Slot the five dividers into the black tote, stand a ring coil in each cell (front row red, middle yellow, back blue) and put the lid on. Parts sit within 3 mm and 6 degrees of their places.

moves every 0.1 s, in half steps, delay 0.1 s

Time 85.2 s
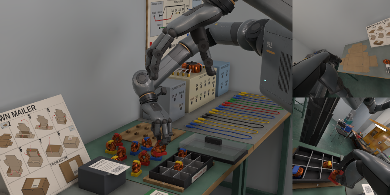C515 R524639614504600493560492420015t517531623i525562624m506562624r487542557e562553683 L519543464501600499599499514096t517513622i529394623m506393625r482393621e614544439

R594504450501440497500
R587510453501444497500
R560528468501460497500
R530540484499480498500
R511528496
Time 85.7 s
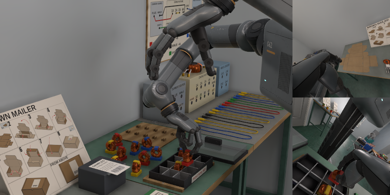C515 R542645605507600496587492451015t517531623i525562624m506562624r487542557e557558678 L519543464501600499599499514096t517513622i529394623m506393625r482393621e614544439

hold
R501500502500500500500
hold
R502500499
R503506501
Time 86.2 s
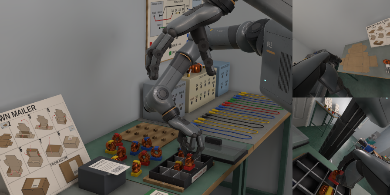C515 R543646605507600496587492451015t517531623i525562624m506562624r487542557e557559678 L519543464501600499599499514096t517513622i529394623m506393625r482393621e614544439

R501514504497498499500
R501530504
R501544502
R500536500
R499522498
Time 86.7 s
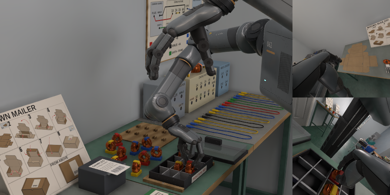C515 R543654605508600495587490452015t517531623i525562624m506562624r487542557e556563677 L519543464501600499599499514096t517513622i529394623m506393625r482393621e614544439

hold
hold
R501500502
hold
hold
hold
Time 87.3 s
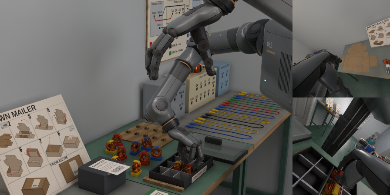C515 R543655605508600495587491452015t517530623i525562624m506562624r487542557e556564676 L519543464501600499599499514096t517513622i529394623m506393625r482393621e614544439

R500502500t501512497i500494499m500494498
Rt500501500i500499500m500499500
Rt500499500i500501500m500501500
Rt500499500i500502500m500502500
R500498500t500499500i500503500m500503500
R502494499t500498500i500503500m500503500
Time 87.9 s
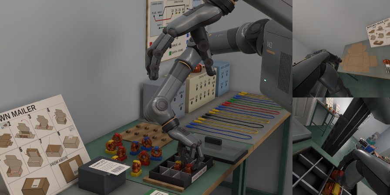C515 R543655605508600495587491452020t516528623i525564625m506564624r487542557e556564676 L519543464501600499599499514096t517513622i529394623m506393625r482393621e614544439

R500490500t500496500i500504500m500504500
R500486500t500497500
R500466500t500499500r500499502
R495446504500504500500i500501500m500501500r500499505
R469452525500520500500i500501500r500500506
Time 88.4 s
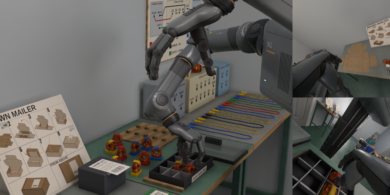C515 R542647605507600495587491451027t516525623i525568625m506568625r487541559e557560678 L519543464501600499599499514096t517513622i529394623m506393625r482393621e614544439

R439470548502540499500r500499506
R420488564502552499500t500499500r500499505
R410500572500558500500r500499504
R408504573501558502500
R408504573503558501500
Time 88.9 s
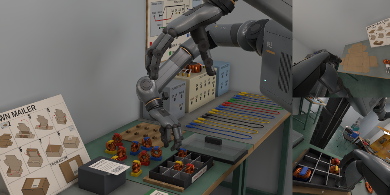C515 R521644622505600493555491417028t516524623i526569625m506569625r487540566e564555683 L519543464501600499599499514096t517513622i529394623m506393625r482393621e614544439

R408504573503560501500
R408506573501560502500
R408506571501560502500
R408504571503560501500e491508495
R408504571503560503500
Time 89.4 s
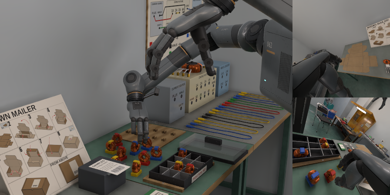C515 R495645641502600493501493400028t516524623i526569625m506569625r487540566e564557683 L519543464501600499599499514096t517513622i529394623m506393625r482393621e614544439

R408504571503558503500
R411506570503558501500
R414508564503556501500
R437518548503542501500
R464528527503524503500
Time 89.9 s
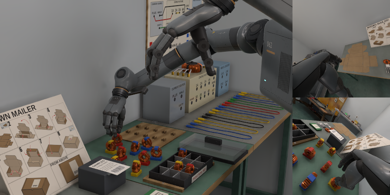C515 R472648659499600495453495412028t516524623i526569625m506569625r487540566e559563679 L519543464501600499599499514096t517513622i529394623m506393625r482393621e614544439

R483522511501512504500
R494508502501504502500
hold
hold
hold
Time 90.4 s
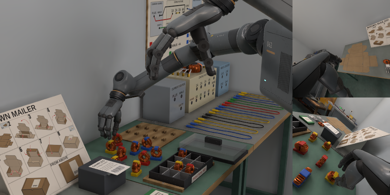C515 R470650660497600496448495415028t516524623i526569625m506569625r487540566e558565678 L519543464501600499599499514096t517513622i529394623m506393625r482393621e614544439

hold
R506520498500498500500t500505500i500495500m500495500
R509536496500496500500
R507532497i499495500m500495500
R500518500t500504500i499494500m500495500
R500508500t500504500m500501500
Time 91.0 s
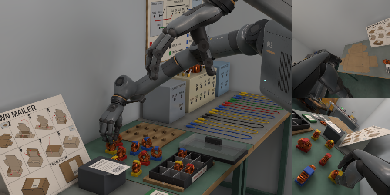C515 R471656660497600496450495414019t516529623i525564625m506564625r487540566e558569676 L519543464501600499599499514096t517513622i529394623m506393625r482393621e614544439

Rt501504499i500498499m500498499
Rt502514496i500494497m500494497r500500498
R500502500t503523492i499489496m500489496r500500497
Rt503524491i499487496m500488495
Rt503524491i499486496m500488495r500500497
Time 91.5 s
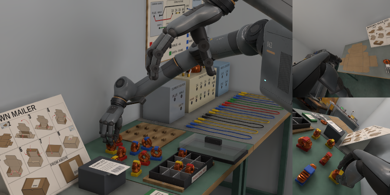C515 R471657660497600496450495414015t516531623i525563624m506563624r487540564e558570676 L519543464501600499599499514096t517513622i529394623m506393625r482393621e614544439

Rr500500497
R500498500
R500478500r500500497
R502452499500498500500
R515422494500490500500
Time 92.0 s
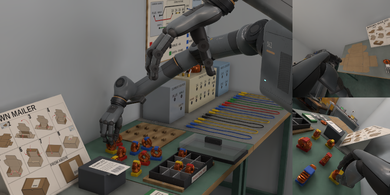C515 R471654660498600496450495414015t516531623i525562625m506562624r487540560e559566678 L519543464501600499599499514096t517513622i529394623m506393625r482393621e614544439

R536408488500480500500i499486495r500501498
R568436477500460500500
R594476467499444498500
R606498464499438498500t502523492i499491497m500485494r500501498
R606502464499436498500
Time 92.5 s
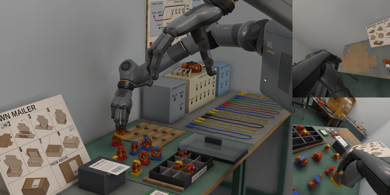C515 R488639654499600496482496402012t517533623i525559624m506563625r487541558e568553686 L519543464501600499599499514096t517513622i529394623m506393625r482393621e614544439

R606502462499434498500
R607502462499434498500
R608500464499436498500
R608500464501436497500
R608500464501436497500
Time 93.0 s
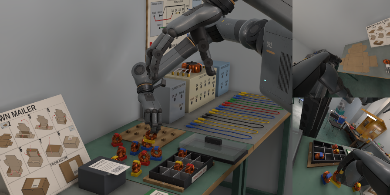C515 R517639645501600496541496409011t517533623i525559624m506563625r486542556e574546688 L519543464501600499599499514096t517513622i529394623m506393625r482393621e614544439

R608502464499436498500
R607504462499436496500e502484499
R602508464500440496500
R570528475501458497500
R538544487499476498500
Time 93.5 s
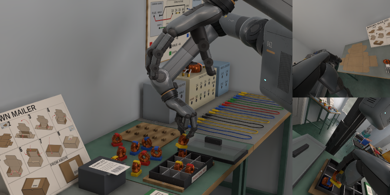C515 R545640635504600498584496445011t517533623i525559624m506563625r486542556e575544689 L519543464501600499599499514096t517513622i529394623m506393625r482393621e614544438

R516532496
hold
R500500500500500500500t501522491m500484492r500501500
hold
hold
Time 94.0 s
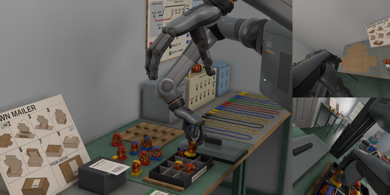C515 R548646635504600498587495451011t517533623i525559624m506563625r486543556e574546688 L519543464501600499599499514096t517513622i529394623m506393625r482393621e614544438

hold
R496490495501498497500
R491482488503494492500
R486486480506492487500
R481494473506490483500
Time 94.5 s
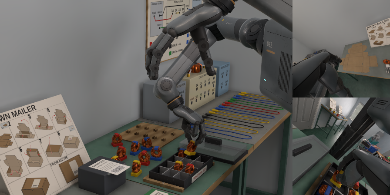C515 R547644633508600500588492454011t517533623i525559624m506563625r486543556e570549687 L519543464501600499599499514096t517513622i529394623m506393625r482393621e614544439

R478498472506490483500
R478500472506488483500t500521492
R481500473508488482500
R483500472509490484500
R484504476506492487500
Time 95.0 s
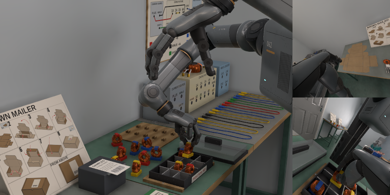C515 R542643626525597508590480462012t516533623i525559624m506563625r486543556e557559678 L519543464501600499599499514096t517513622i529394623m506393625r482393621e614544438

R486510482504492490500
R492508490
R499502496501498497500
hold
hold
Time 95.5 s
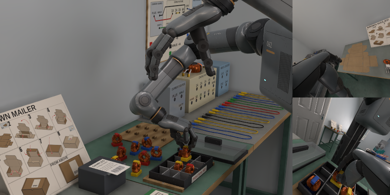C515 R540645623531594512590474466012t516533623i525559624m506563625r486543556e553563674 L519543464501600499599499514096t517513622i529394623m506393625r482393621e614544438

R499508503503504503500
R499518503508506503500
R500534500
R500544500
R500536500
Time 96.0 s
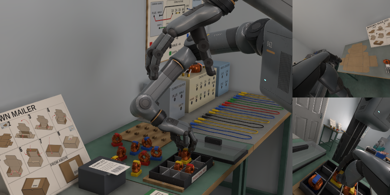C515 R540650623530594514590477462012t516533623i525559624m506563625r486543556e552566672 L519543464501600499599499514096t517513622i529394623m506393625r482393621e614544438

R500522500
hold
hold
hold
hold
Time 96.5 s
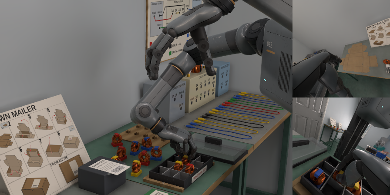C515 R540655623530594514590477463012t516533623i525559624m506563625r486543556e552568671 L519543464501600499599499514096t517513622i529394623m506393625r482393621e614544438

R500502500t501516494i500493497m500487494
R500504500t500506498i500498499m500495498
Rt500499500i500501500m500501500
Rt500499500i500502500
R500498500t500499500i500503500m500502500
R500494500t500498500m500502500
R500490500t500495500i501507501m500505500r500499502
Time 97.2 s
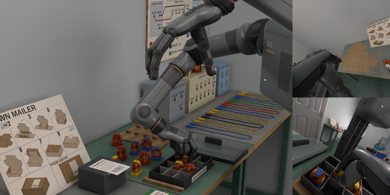C515 R540655623530594514590477463016t516530623i525561624m506566625r486543556e552568671 L519543464501600499599499514096t517513622i529394623m506393625r482393621e614544439

R500484500t500493500i501507500m500505499r500499505
R500464500t500495500i501506500m500502499r500499505
R498446501500504500500i500503500r500499505
R480450499501516502500t501500501r500499505
R461468500500530506500r500499504
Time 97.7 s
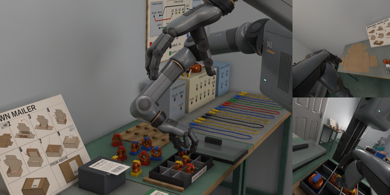C515 R539645623530594514589478460028t516524623i525569624m506570624r487541562e553562675 L519543464501600499599499514096t517513622i529394623m506393625r482393621e614544438

R449486501501540508500r500499503
R449498501500544506500r500499502
R458504502500536506500
R472504500500522504500
R487500499501510502500
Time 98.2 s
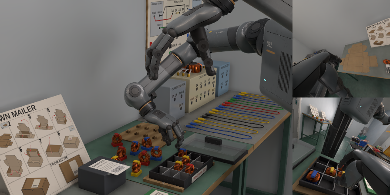C515 R527643623527596505572483432028t517525624i526569624m506570624r487540566e556562677 L519543464501600499599499514096t517513622i529394623m506393625r482393621e614544438

R496500500501504502500
R499500498
hold
hold
hold
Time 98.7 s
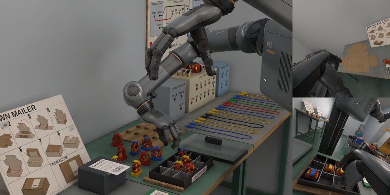C515 R526643622527596504570484430028t517525624i526569624m506570624r487540566e556561677 L519543464501600499599499514096t517513622i529394623m506393625r482393621e614544438

R486500501501512502500
R466502501501528504500
R447504502501544508500
R434506501500554511500
R426504499501560513500
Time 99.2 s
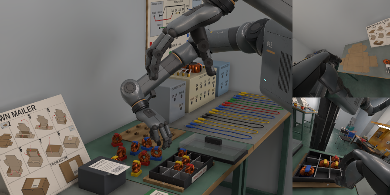C515 R515644622522598498546487412028t517525624i526569624m506570624r487540566e557562678 L519543464501600499599499514096t517513622i529394623m506393625r482393621e614544439

R425504500503562512500
R425504500503562512500
R426506499501562513500
R426504497501562513500
R426506497501564513500
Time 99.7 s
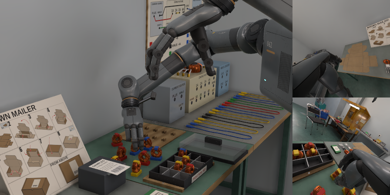C515 R494646621509599491491491401028t517525624i526569624m506570624r487540566e560563680 L519543464501600499599499514096t517513622i529394623m506393625r482393621e614544438

R424504498501564514500
R430506498503558512500
R449520496502544510500
R469532497501528508500
R487524499
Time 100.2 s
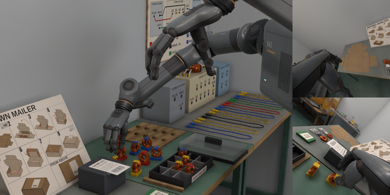C515 R477650620496600491448490415028t517525624i526569624m506570624r487540566e560566679 L519543464501600499599499514096t517513622i529394623m506393625r482393621e614544439

R496508500501504502500
hold
hold
R504516500500498500500t500504499i500498500m500498500
R507532502t500506499i500496500m500495500
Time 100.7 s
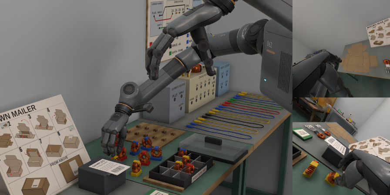C515 R477653620495600492447490416027t517525624i525568624m506569624r487540566e560567678 L519543464501600499599499514096t517513622i529394623m506393625r482393621e614544439

R505530502t500505500
R501518502t500503500i500496500m500495500
Rt500500501i500496500m500495500
Rt500498500i500496500m500495500
Rt500505498i500499499m500498499
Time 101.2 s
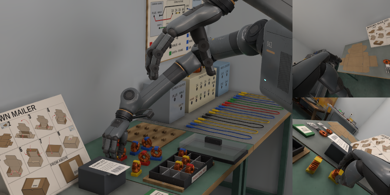C515 R477657620495599491447490416019t517528624i525563625m506563625r487540566e560570677 L519543464501600499599499514096t517513622i529394623m506393625r482393621e614544438

R502502499t501517495i500496498m500496497r500501498
Rt503527491i499492497m500492496r500500497
Rt503526491i499489497m500489495
Rt503524491i499488496r500500497
R500496500m500488495r500500497
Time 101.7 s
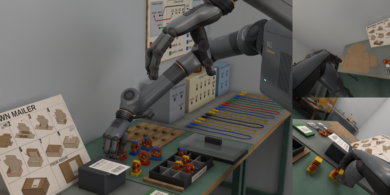C515 R478657620495600491447490416015t517532623i525564624m506564624r487540563e560570677 L519543464501600499599499514096t517513622i529394623m506393625r482393621e614544438

R500480500
R500456500500498500500r500500497
R505426502501494502500
R519410503500488500500
R549432509500470500500r500501498
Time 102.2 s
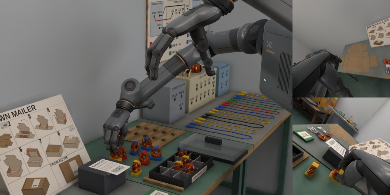C515 R479643621495600492452490413015t517532623i525564624m506564624r487540559e562560681 L519543464501600499599499514096t517513622i529394623m506393625r482393621e614544439

R576470513500452500500
R586494517500444500500
R586500517501442497500r500501498
R588502517501440497500
R588502517501440497500
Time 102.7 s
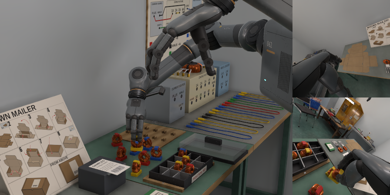C515 R502639625499600491500491400015t517532623i525564624m506564624r487542557e569555686 L519543464501600499599499514096t517513622i529394623m506393625r482393621e614544438

R588500517501442497500
R590500516502442499500e514478507
R590502516502440499500e509478505
R588502517501440497500
R588502517501442497500
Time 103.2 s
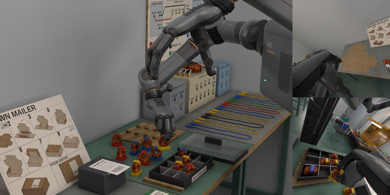C515 R526639630503600493552492415015t517532623i525564624m506564624r487542556e573549688 L519543464501600499599499514096t517513622i529394623m506393625r482393621e614544439

R588502517501442497500
R588504517501442497500
R583512514501446497500
R558528509501462497500
R528540506501480497500
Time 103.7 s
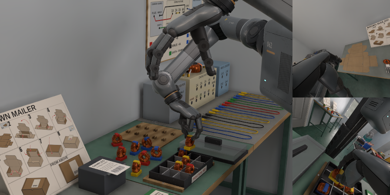C515 R547642634506600496585492449015t517532623i525564624m506564624r487542556e576547689 L519543464501600499599499514096t517513622i529394623m506393625r482393621e614544439

R510530503
R503512501500498500500
hold
R502498499
hold
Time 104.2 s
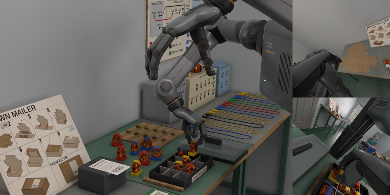C515 R549646634507600496587492452015t517532623i525564624m506564624r487542556e575550689 L519543464501600499599499514096t517513622i529394623m506393625r482393621e614544439

hold
R498508501497502499500
R498520501497502497500
R500534500
R499544498
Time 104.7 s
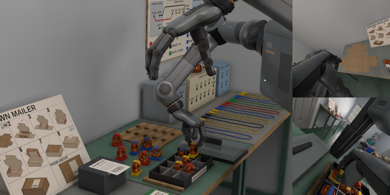C515 R548650634508600495587490451015t517532623i525564624m506564624r487542556e574553688 L519543464501600499599499514096t517513622i529394623m506393625r482393621e614544439

R500536500
R500522500
R500510500
hold
hold
